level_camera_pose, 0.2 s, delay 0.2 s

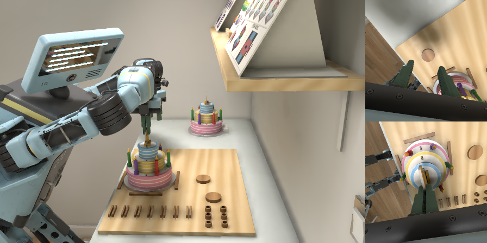R -141 451 1232, 0 100 0, 100 0 -5, 3. L -131 479 1494, 1 100 0, 67 0 -74, 50. Base. Camera 676, -1 32 95, 100 2 0
R465613558500600500600500495003 L467620623501600500567500426050 B500500500

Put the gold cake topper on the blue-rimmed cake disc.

R465615558500600499600500495004
